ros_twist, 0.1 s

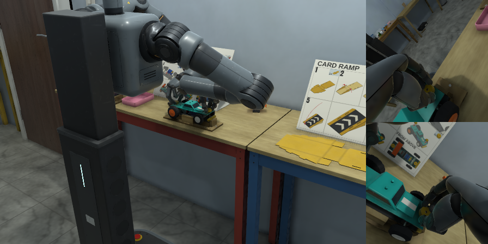R 417 -118 84, 2 2 -100, 100 -4 2, 15, tips 16 31 123, 25 63 124, 6 62 124, -14 43 56. L 419 57 84, -1 0 -100, 89 -45 -1, 14, tips 18 -33 123, 25 -64 124, 6 -63 124, -14 -43 56. Base. Camera -785 -937 673, 71 57 -41, 61 -79 -4

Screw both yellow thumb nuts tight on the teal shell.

right_twist: {linear: {x: 0.002, y: 0.004, z: -0.003}, angular: {x: 0.02, y: -0.01, z: -0.79}}
right_gripper: {position: 0.000}
right_thumb: {thumb_x: 0.006, thumb_y: 0.008, thumb_z: -0.010}
right_index: {index_x: 0.000, index_y: 0.000, index_z: 0.000}
right_middle: {middle_x: 0.000, middle_y: -0.008, middle_z: -0.010}
right_ring: {ring_x: 0.000, ring_y: 0.000, ring_z: 0.000}
left_twist: {linear: {x: -0.004, y: 0.000, z: -0.007}, angular: {x: 0.00, y: 0.01, z: -0.82}}
left_gripper: {position: 0.000}
left_thumb: {thumb_x: 0.001, thumb_y: 0.014, thumb_z: 0.008}
left_index: {index_x: 0.000, index_y: -0.012, index_z: -0.006}
left_middle: {middle_x: 0.000, middle_y: 0.000, middle_z: 0.000}
left_ring: {ring_x: 0.000, ring_y: 0.000, ring_z: 0.000}
cmd_vel: {linear: {x: 0.000, y: 0.000}, angular: {z: 0.00}}
